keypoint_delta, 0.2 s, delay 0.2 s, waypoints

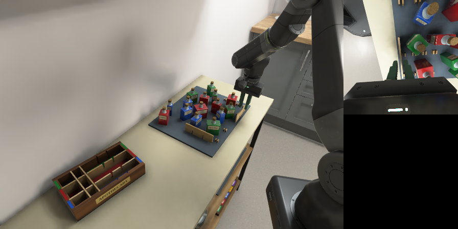R 345 571 829, 0 100 0, -82 0 58, 16. Base. Camera 638, 2 61 79, 100 -4 0

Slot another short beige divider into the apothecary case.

R500516500499500500499499500 B500500500
